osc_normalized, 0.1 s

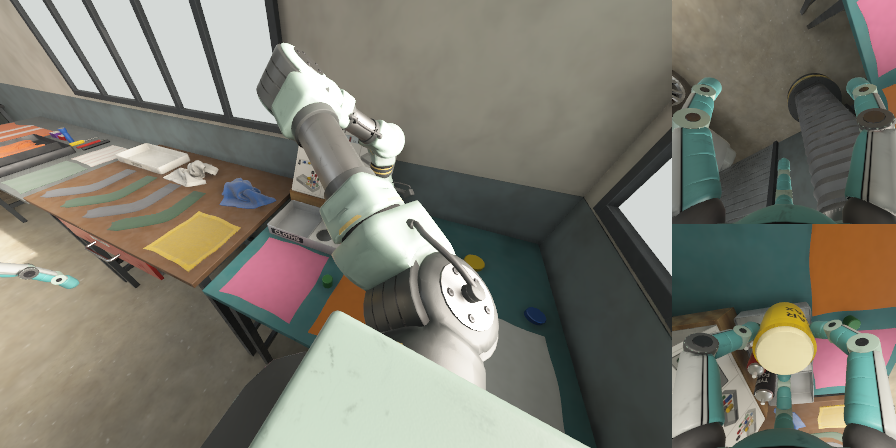R 239 -619 202, 0 0 -100, 55 83 0, 62, tips 0 -39 146, 35 20 146, -32 19 146. L 550 46 347, 0 0 -100, 0 -100 0, 142, tips 0 82 147, 71 -41 147, -71 -41 147. Base. Head -60 42. Camera 69 -75 664, 37 -64 -67, -87 -50 0

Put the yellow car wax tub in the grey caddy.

[0.118, 0.019, 0.004, 0.000, 0.000, 0.000, 0.34, 0.000, 0.000, 0.000, 0.000, 0.000, 0.000, 0.000, 0.000, 0.000, 0.000, 0.000, 0.000, 0.000, 0.000, 0.000, -1.00, 0.000, 0.000, 0.000, 0.000, 0.000, 0.000, 0.000, 0.000, 0.000, 0.000, 0.000, 0.000, 0.000, 0.000]
